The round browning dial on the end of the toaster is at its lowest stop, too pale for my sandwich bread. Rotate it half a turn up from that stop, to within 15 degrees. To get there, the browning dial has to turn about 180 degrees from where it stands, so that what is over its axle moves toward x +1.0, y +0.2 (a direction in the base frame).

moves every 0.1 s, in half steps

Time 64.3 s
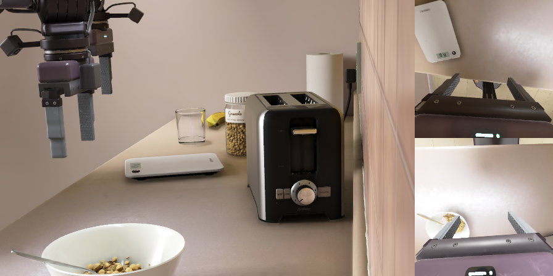C511 R452545484500600500515500599110e376485475 L449536560500600500485500401110e383481600

R498498501500500500496 L498500501
R505500504503494498500
R519502508508484494493e503504488
R533504513513472490500e506508478
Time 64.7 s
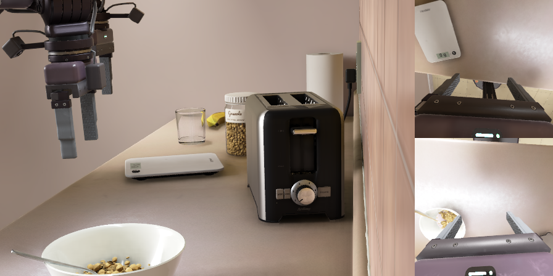C511 R456545485503600504506495600103e376486474 L449536560500600500485500401110e384481600

R541504517517462487496e514516466
R546504517521460484500
R549504518519460483497
R546506517517460479500e531534451
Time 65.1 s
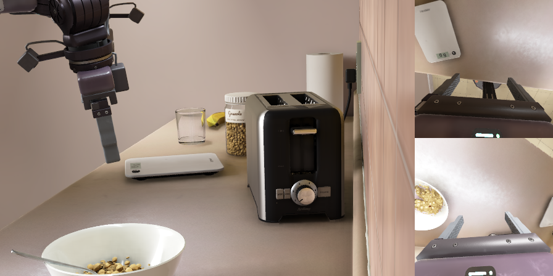C511 R466546489511597521474483595096e379490466 L449536560500600500485500401110e384481600

R545508519517460477496e531540448 L497498502
R545508516516462475500e526540452
R545508513515464473497e524540456
R545510513512464470500e518540458
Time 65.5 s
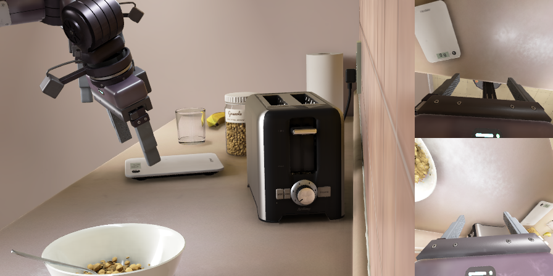C511 R477549492521591537445480581089e385498455 L449536560500600500485500401110e383480600

R544512514510466467496
R543512513509466465500
R543512510506468465497
R545512509505470464500
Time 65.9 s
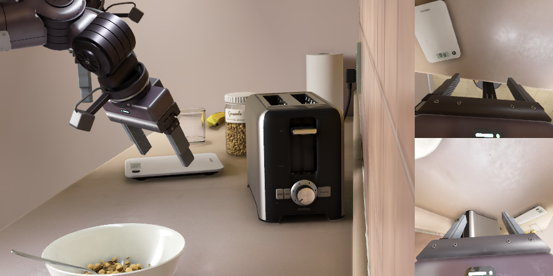C511 R487552494532581548422494563082e386506447 L449536560500600500485500401110e383481600

R545512509503472462496
R545514509499474460500
R545514509498474458497
R546514507495476458500 L497500502
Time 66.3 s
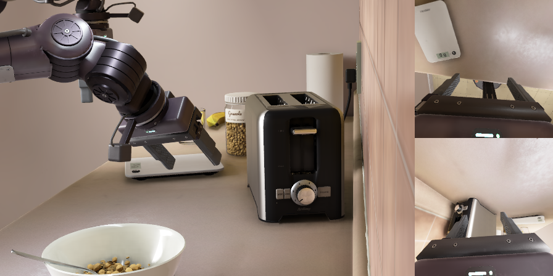C511 R498555496544570556413519545075e388513442 L449536560500600500485500401110e383481600

R546516505493480458496
R548516506490482455500e512522493
R548516506489484456497
R548516506484486457500
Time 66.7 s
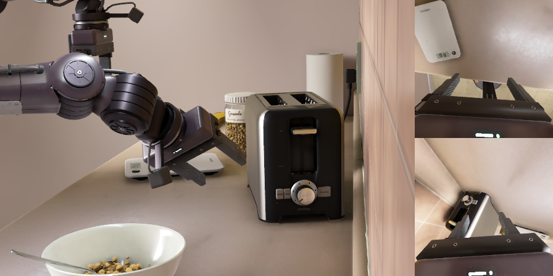C511 R509559496558557558419551530068e390518440 L449536560500600500485500401110e383481600

R549516505481490456496
R549516505480492457500
R551518504478494459500e528534506
R551518504475496458500e530534510
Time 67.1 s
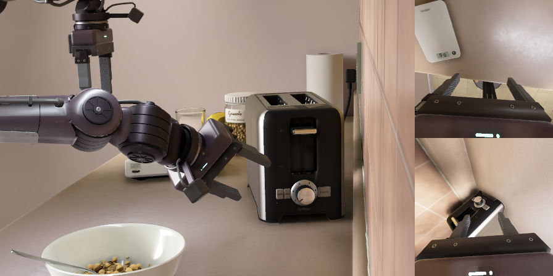C511 R521563497571546553439578515064e395523441 L449536560500600500485500401110e383481600

R550516502472498461500e529526515
R542514503473500465500e528522516
R532510503478502472500e524526512
R520506503487502483500
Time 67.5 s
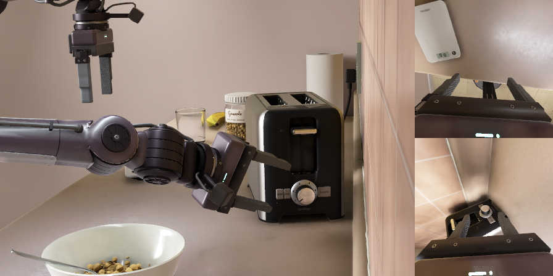C511 R530567497581537546459591499064e400528443 L449536560500600500485500401110e383481600

hold
R500498500499500498500
hold
hold
R497498502
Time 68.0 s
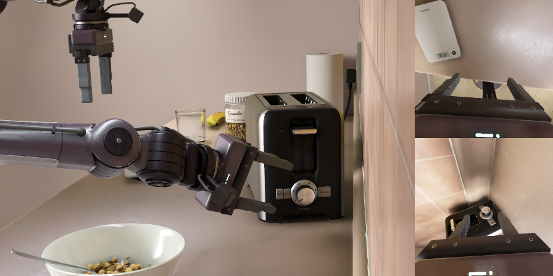C511 R530567497582536546461592498064e401529444 L449536560500600500485500401110e383481600

R500500503500500497480
R510506510501500494500
R519516518501500492500
R526522523500500490500
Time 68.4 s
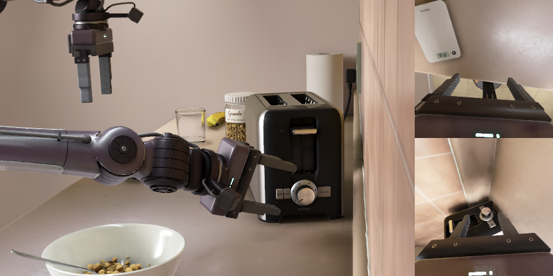C511 R533569499583533546464593499064e403532445 L449536560500600500485500401110e383481600

R528522524500502490500
R530516525501502492500
R531510527501500494500
R526506520499500496500
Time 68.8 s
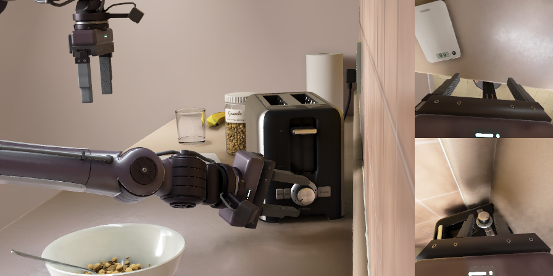C511 R540573504585527545470595499044e409537451 L449536560500600500485500401110e383481600

R515504513
R505500506
hold
R497498500500500500480
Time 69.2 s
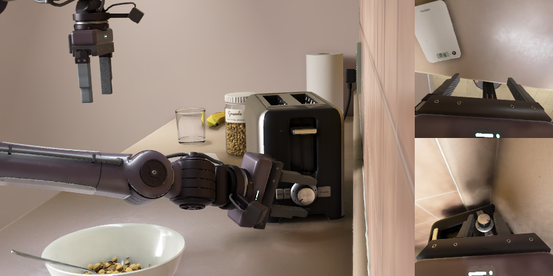C511 R543574506585527545470596499044e411539454 L449536560500600500485500401110e383481600

hold
hold
R497498502
hold
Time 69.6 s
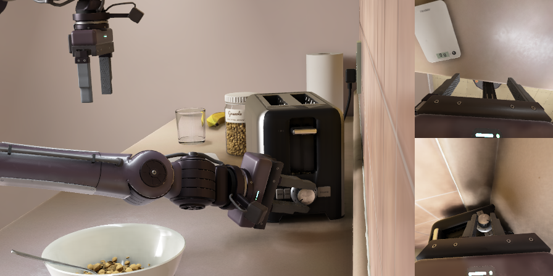C511 R543574505585527545470595499029e411539454 L449536560500600500485500401110e383481600

hold
R497498502500500500492
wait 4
R497500502500500510504
R497502502500500523500
R497502502498500534500
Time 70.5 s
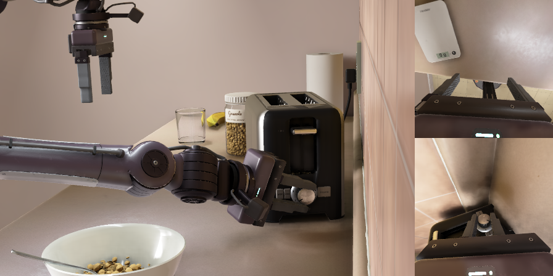C511 R543574505582534545462593499029e412537455 L449536560500600500485500401110e383481600

R497504502498500540500
R497504502498500537500
R496504501497500532500
R496504501498500530500
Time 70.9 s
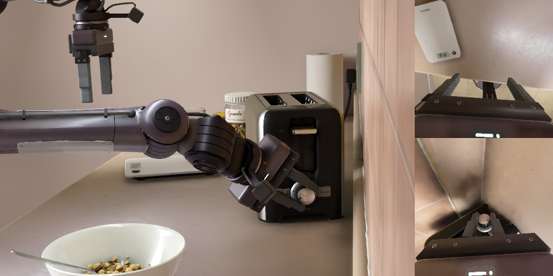C511 R542574505570556545438579498029e415533466 L449536560500600500485500401110e383481600

R496504501498500524500
R496504501498500517500
R497504502499500511510
R497504502499500506500
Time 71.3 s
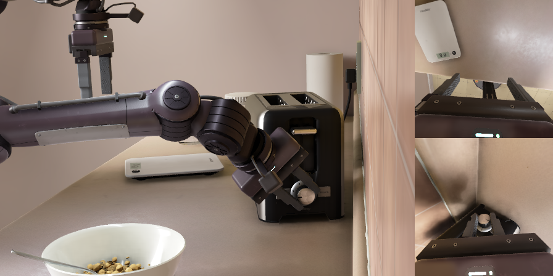C511 R542574505561565545428569498029e419535478 L449536560500600500485500401110e383481600

hold
hold
hold
R494498499500500493500
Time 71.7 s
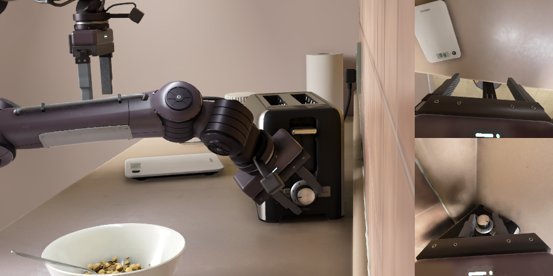C511 R543575506560566545427568498039e419536479 L449536560500600500485500401110e383481600

R494498499499500486500
R496496498502500476500
R497496500502500466500
R497494500500500457500
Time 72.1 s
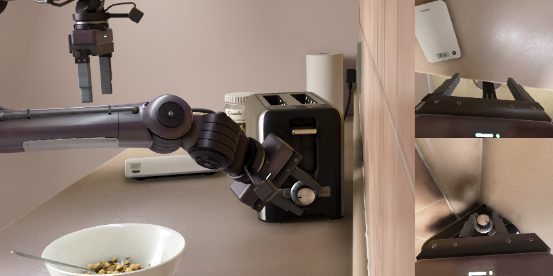C511 R543575506569557545437578498039e415534465 L449536560500600500485500401110e383481600

R498494501502500453500e478524439
R498494501503500458500
R498496501503500465485
R498496501501500479500
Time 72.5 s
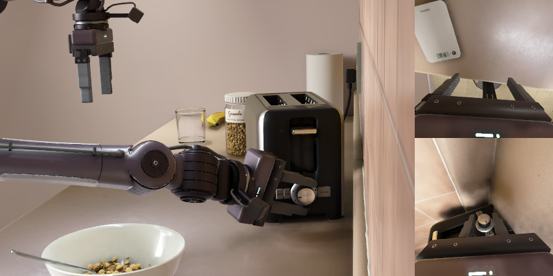C511 R543574506584529545468595499039e411539454 L449536560500600500485500401110e383480600

hold
hold
hold
hold
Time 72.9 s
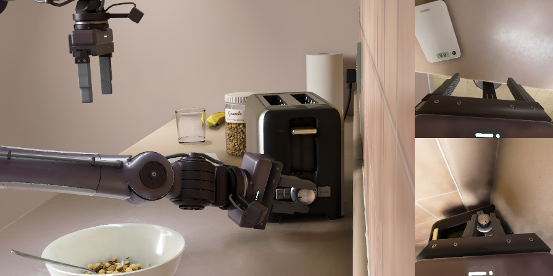C511 R543574506585527545471596499029e411540453 L449536560500600500485500401110e383480600

hold
R496500501499500511493
R496500501498500524500
R497502502498500534500
